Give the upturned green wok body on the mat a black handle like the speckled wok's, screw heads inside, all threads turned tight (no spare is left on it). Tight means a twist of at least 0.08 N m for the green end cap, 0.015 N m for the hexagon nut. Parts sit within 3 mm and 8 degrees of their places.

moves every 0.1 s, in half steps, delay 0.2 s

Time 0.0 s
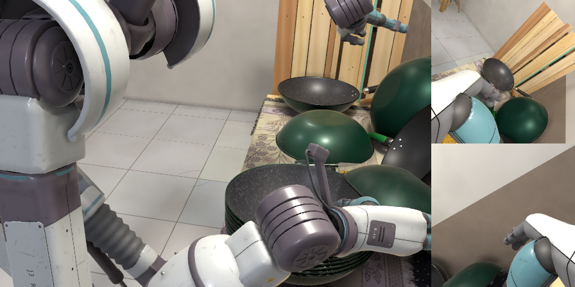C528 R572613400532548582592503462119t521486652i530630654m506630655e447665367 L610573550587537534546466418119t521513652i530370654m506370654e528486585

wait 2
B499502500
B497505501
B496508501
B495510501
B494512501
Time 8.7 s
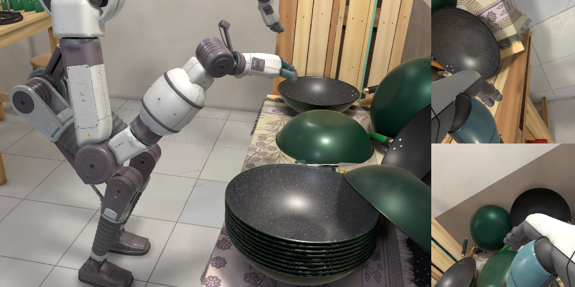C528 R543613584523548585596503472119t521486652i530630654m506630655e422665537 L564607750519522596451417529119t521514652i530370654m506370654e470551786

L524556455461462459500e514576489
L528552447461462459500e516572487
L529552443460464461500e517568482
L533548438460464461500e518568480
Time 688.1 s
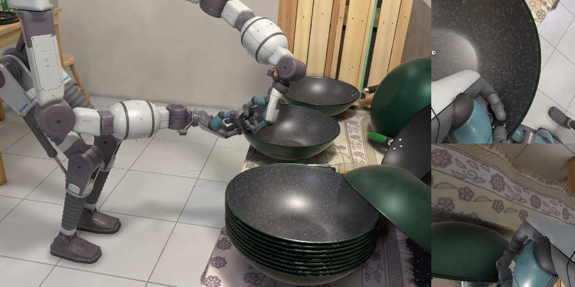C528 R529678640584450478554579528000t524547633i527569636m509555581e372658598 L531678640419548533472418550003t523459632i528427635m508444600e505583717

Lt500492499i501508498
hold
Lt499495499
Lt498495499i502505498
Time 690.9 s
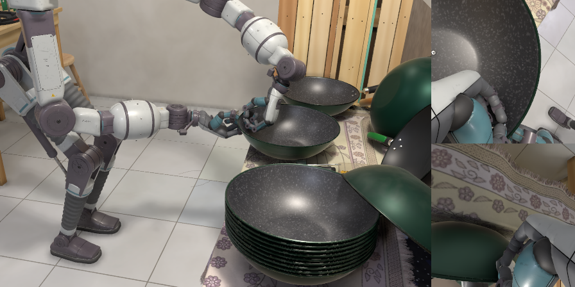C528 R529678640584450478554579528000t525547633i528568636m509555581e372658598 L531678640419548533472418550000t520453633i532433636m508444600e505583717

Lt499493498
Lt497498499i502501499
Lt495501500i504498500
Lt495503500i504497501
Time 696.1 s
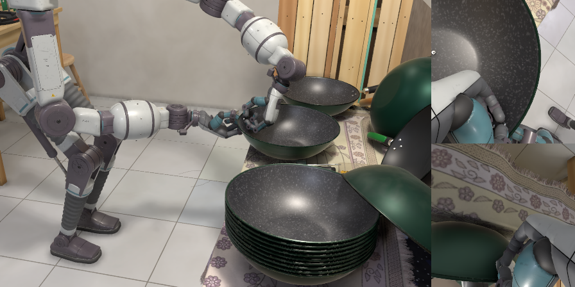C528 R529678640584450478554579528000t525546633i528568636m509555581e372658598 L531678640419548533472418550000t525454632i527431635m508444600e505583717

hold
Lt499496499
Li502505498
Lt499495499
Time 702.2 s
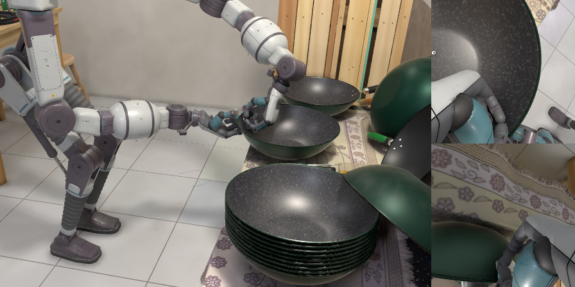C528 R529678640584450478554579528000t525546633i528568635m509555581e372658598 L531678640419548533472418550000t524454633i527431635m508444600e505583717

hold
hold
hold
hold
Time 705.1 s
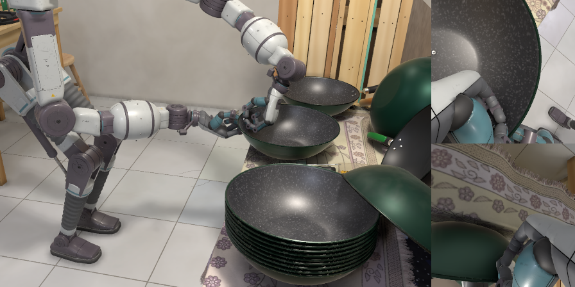C528 R529678640584450478554579528000t524547633i527568635m509556579e372658598 L531678640419548533472418550000t524454633i528431635m509446587e505583717

Lm500500497
Lm500499497
hold
hold
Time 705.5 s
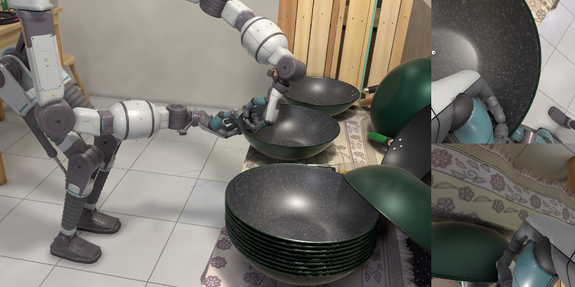C528 R529678640584450478554579528000t524547633i527568635m509556579e372658598 L531678640419548533472418550000t524454633i528431635m509445581e505583717

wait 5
Lt500498499i500502499m500500501
Lt500504500i501496500m500500503
Li501495500m500500504
Lt500505500m500500504
Li499498500m500500503
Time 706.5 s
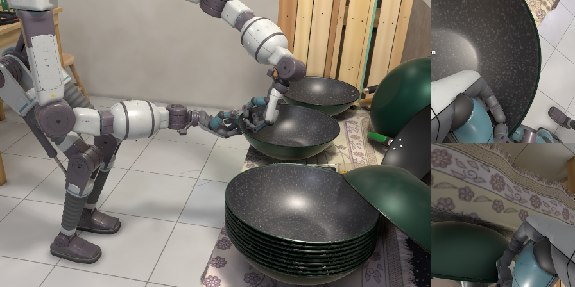C528 R529678640584450478554579528000t524547633i527568635m509556579e372658598 L531678640419548533472418550000t524456633i528429635m509445584e505583717

Lm500500502
Lt501500500m500500502
Lt501498500i500502500m500500502
Lt501494499i500506499
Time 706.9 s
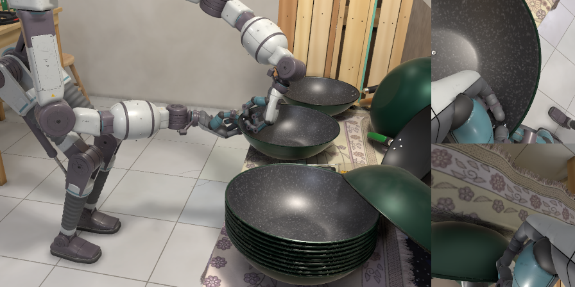C528 R529678640584450478554579528000t524547633i527568635m509556579e372658598 L531678640419548533472418550001t525458632i527427635m509445588e505583717

Lt501492499i501508499
Lt500493499i501507498m500500501
hold
Lt498495499i501505498
Li502505498
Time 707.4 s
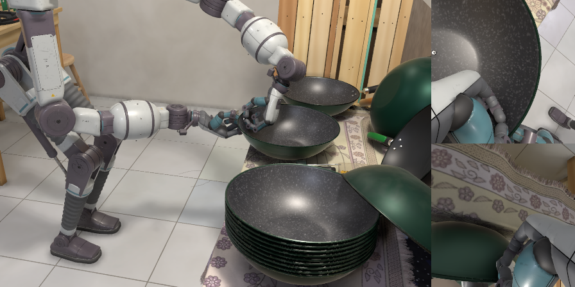C528 R529678640584450478554579528000t524547633i527568635m509556579e372658598 L531678640419548533472418550000t525454633i528431636m509445589e505583717

Lt497494498i503506498m500500501
Lt497494498i504506498
Lt497493498i503506498
Li502506498
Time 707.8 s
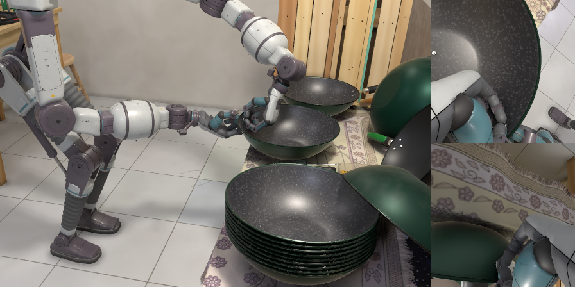C528 R529678640584450478554579528000t524546633i527568635m509556579e372658599 L531678640419548533472418550000t521449632i532434635m509445590e505583717

Lt498496500
Lt496502501i502501500
Lt494505501i504498500
Lt494506501i504497500
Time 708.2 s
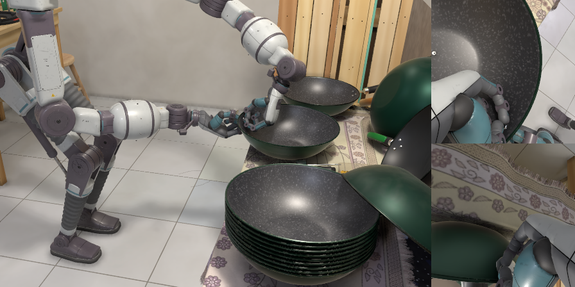C528 R529678640584450478554579528000t524546633i527568635m509556579e372658599 L531679640419548533472418550000t517447632i535436635m509445590e505583717

Lt497506501i502496500
Lt503507501i497494501
Lt509507500i492494500
Lt511506500i491495500
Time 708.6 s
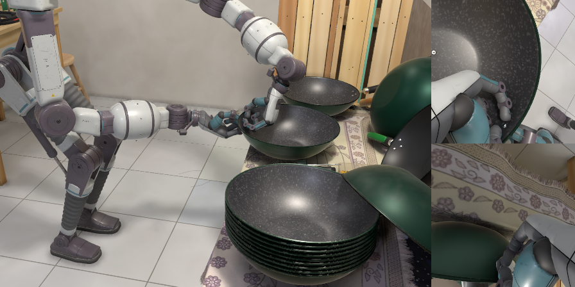C528 R529678640584450478554579528000t524547633i527568635m509556579e372658598 L531678640419548533472418550000t515455633i536430636m509445590e505583717

Lt508502500i493499499
Lt504497500i497504500
Lt502493499i499507499
Lt501492499i500508499
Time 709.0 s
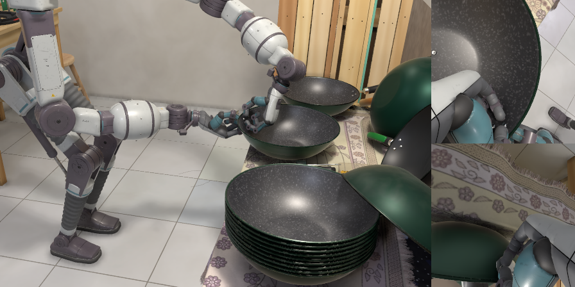C528 R529678640584450478554579528000t524547633i527568635m509556579e372658598 L531678640419548533472418550000t524457632i527428635m509445590e505583717

Lt500494499i501505498
Lt498495499i501505498
Li502505497
Lt497495498i503506497
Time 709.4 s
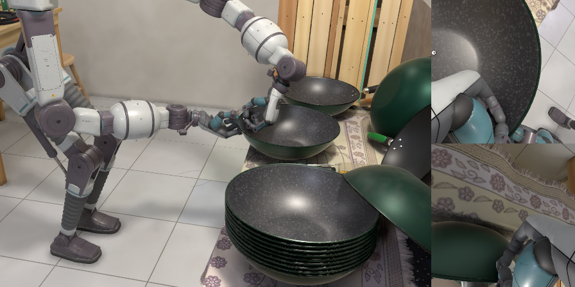C528 R529678640584450478554579528000t524547633i527568635m509556579e372658598 L531678640419548533472418550000t525454633i527431636m509445590e505583717

Lt497494498
Lt497493498i503507497
Lt498493499
Lt499493498i502507498
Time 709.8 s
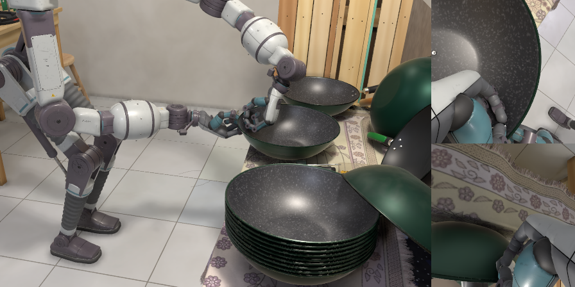C528 R529678640584450478554579528000t524547633i527568635m509556579e372658598 L531678640419548533472418550000t519452633i532432636m509445590e505583717

hold
Lt496501500i504497502
Lt494504501i505495502
Lt495505501i504494502
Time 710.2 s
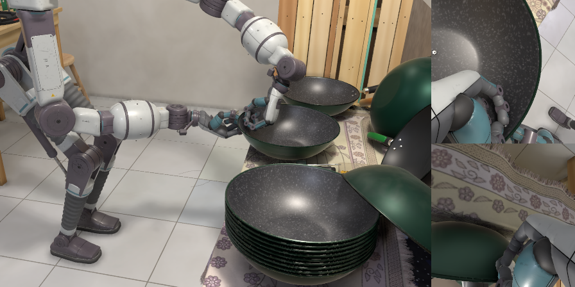C528 R529678640584450478554579528000t525546633i527568635m509556579e372658598 L531678640419548533472418550000t517448632i533438634m509445590e505583717

Lt500506500i500493501
Lt507507500i495492501
Lt510506500i491494500
Lt509504500i492497500
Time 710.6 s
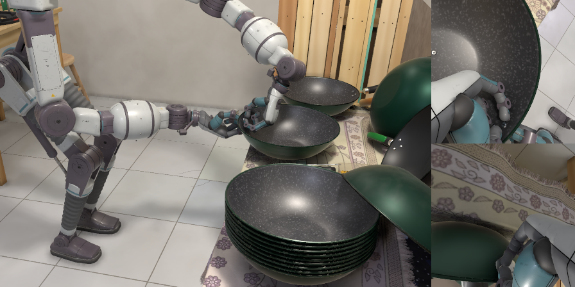C528 R529678640584450478554579528000t524547633i527568635m509556579e372658598 L531678640419548533472418550000t515454632i535430635m509445590e505583717

Lt506499500i496502500
Lt503495499i499506499
Lt502492499i501508499
Lt500494499
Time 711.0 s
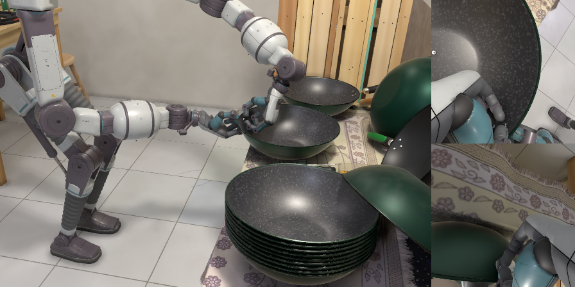C528 R529678640584450478554579528000t524547633i527568635m509556579e372658598 L531678640419548533472418550000t525456632i527429635m509445590e505583717

hold
Lt498495499i501505498
Li502505497
Lt497494498i503506497
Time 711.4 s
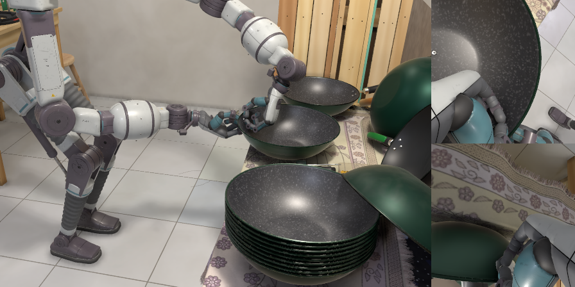C528 R529678640584450478554579528000t524547633i527568635m509556579e372658598 L531678640419548533472418550000t524454633i528431636m509445590e505583717

Lt497494498i503507497
Lt497493498i503507497
Li502508497
Lt499493498
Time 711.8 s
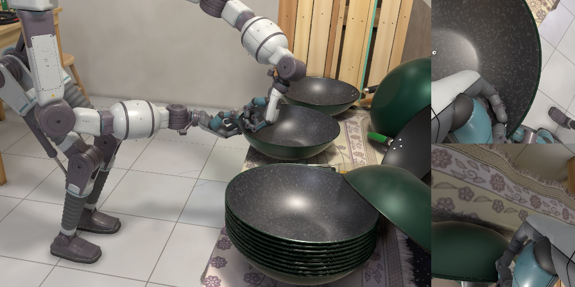C528 R529678640584450478554579528000t524547633i527568635m509556579e372658598 L531678640419548533472418550000t520452633i532432636m509445590e505583717

Lt497498500i502503499
Lt495501500i503499499
Lt494505501i503497500
Lt498506501i501495500
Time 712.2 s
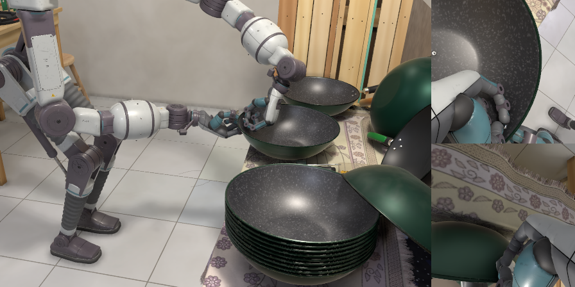C528 R529678640584450478554579528000t524547633i527568635m509556579e372658599 L531678640419548533472418550000t515449632i537434635m509445590e505583717

Lt504507500i496494500
Lt510507500i492494500
Lt511506500i491496500
Lt507501500i493500500
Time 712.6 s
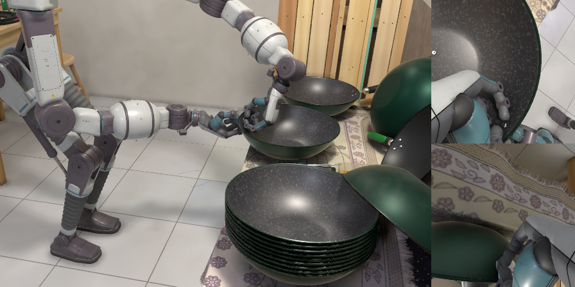C528 R529678640584450478554579528000t524547633i527568635m509556579e372658598 L531678640419548533472418550000t520457632i532427635m509445590e505583717

Lt503496500i497505500
Lt501493499i500508499
Lt500493499i501508498
hold
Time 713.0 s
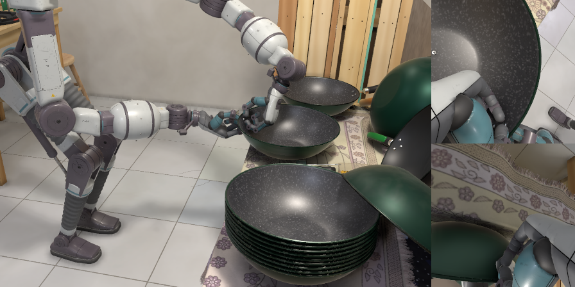C528 R529678640584450478554579528000t524547633i527568635m509556579e372658598 L531678640419548533472418550000t525454632i527431635m509445590e505583717

Lt499495499i502505498
Lt498495499
Lt497494499i503506498
Lt497494498i503506497
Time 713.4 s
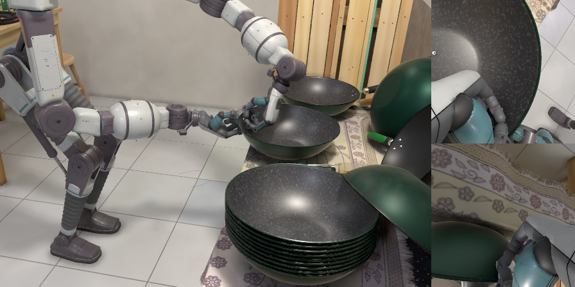C528 R529678640584450478554579528000t524547633i527568635m509556579e372658598 L531678640419548533472418550000t524453633i528431636m509445590e505583717

Lt497493498i503507497
Lt497493498i502507497
hold
Lt497498500i502503500
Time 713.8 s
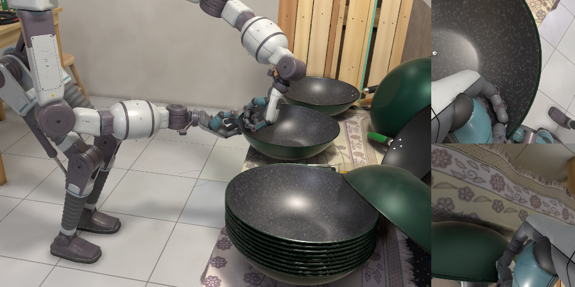C528 R529678640584450478554579528000t524547633i527568635m509556579e372658598 L531678640419548533472418550000t519452633i533433636m509445590e505583717

Lt495503501i504499500
Lt494505501i504497500
Lt496506501i502496500
Lt502507500i498495500
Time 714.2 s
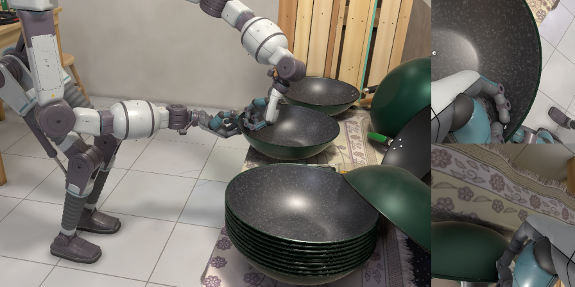C528 R529678640584450478554579528000t524547633i527568635m509556579e372658599 L531678640419548533472418550000t514450633i537434635m509445590e505583717

Lt507507500i493494500
Lt511506500i491495500
Lt508503500i492498500
Lt505498500i496503500
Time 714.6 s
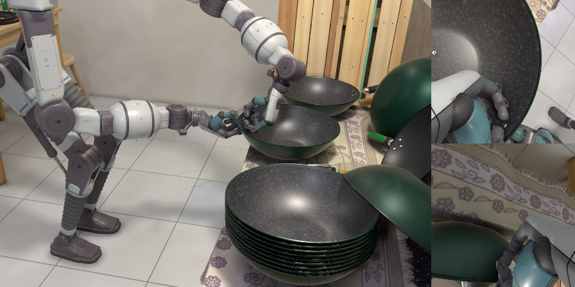C528 R529678640584450478554579528000t524547633i527568635m509556579e372658598 L531678640419548533472418550000t520457632i531427635m509445590e505583717

Lt502494499i499507499
Lt502492499i501508499
Lt500494499i501506498
hold
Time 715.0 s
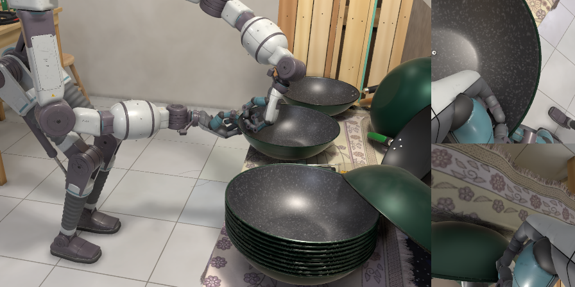C528 R529678640584450478554579528000t524547633i527568635m509556579e372658598 L531678640419548533472418550000t525454632i527431635m509445590e505583717

Lt498495499i502505498
Lt497495499i503505498
Rt501507496i501494497 Lt496494498i503506497
Li503507497
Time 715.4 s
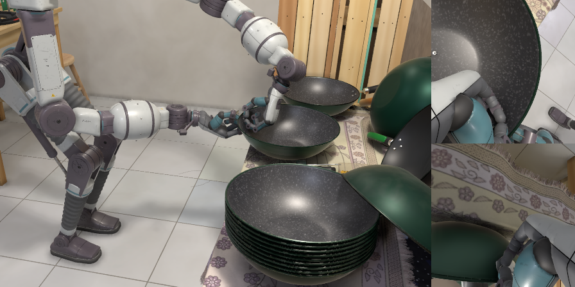C528 R529678640584450478554579528000t524547633i527568635m509556579e372658598 L531678640419548533472418550000t523453633i529431636m509445590e505583717

Lt497493498i502507497
hold
Lt499493499i501507498
Lt496501501i503501500
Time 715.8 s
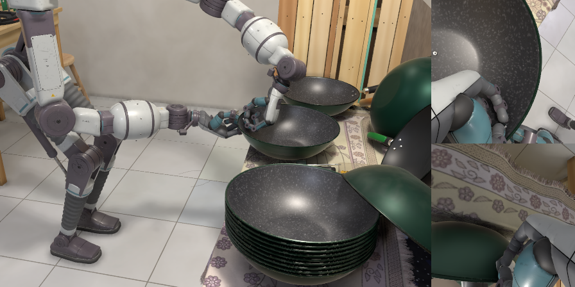C528 R529678640584450478554579528000t524547633i527568635m509556579e372658598 L531678640419548533472418550000t519447632i533435635m509445590e505583717

Lt494505501i505498500
Lt494506501i503496500
Lt499507500i500495500
Lt506507500i495494500
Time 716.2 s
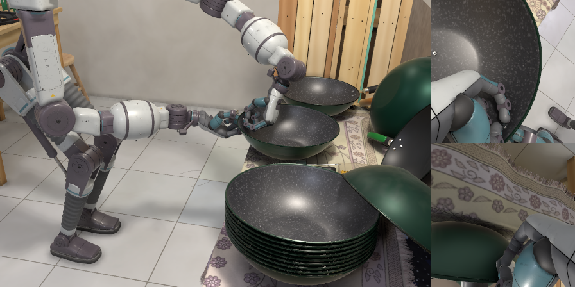C528 R529678640584450478554579528000t524547633i527568635m509556579e371658599 L531678640419548533472418550000t513451633i538433635m509445590e505583717

Lt510507500i491494500
Lt510504500i492497500
Lt506500500i494501500
Lt503495499i498505499
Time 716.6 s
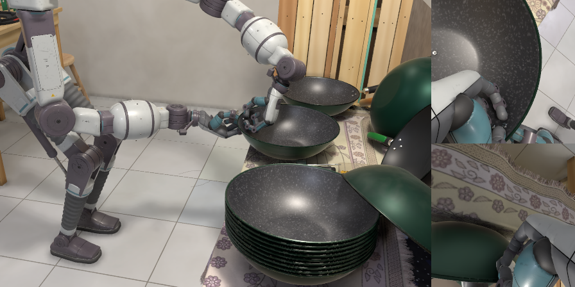C528 R529678640584450478554579528000t524547633i527568635m509556579e372658598 L531678640419548533472418550002t522458633i529427635m509445590e505583717

Lt501492499i500508499
Lt500493499
Li501504499
Lt498498499
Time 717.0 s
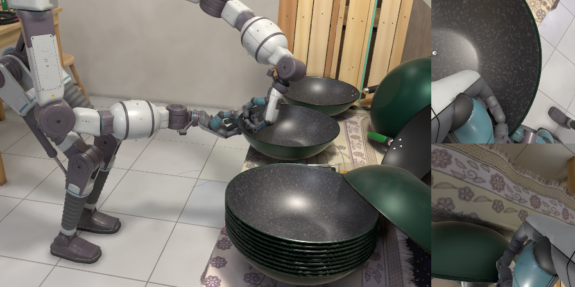C528 R529678640584450478554579528000t524547633i527568635m509556579e372658598 L531678640419548533472418550000t525452632i527432635m509445590e505583717

Lt497498499i502504498
Lt497497500i503504499
Lt497497500i503505499
Lt497497500i503505499
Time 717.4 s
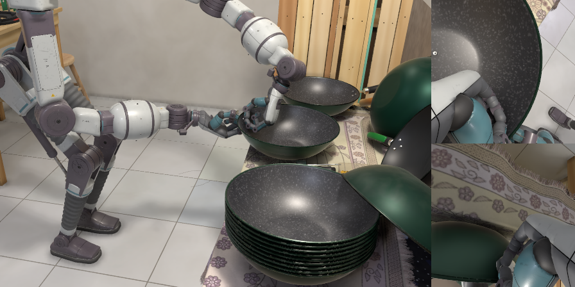C528 R529678640584450478554579528000t524547633i527568635m509556579e371658599 L531679640419548533472418550000t522449632i530433635m509445590e505583717

Lt497497500i502506498
Lt498497500
Lt496502501i502501500
Lt494504501i503498500
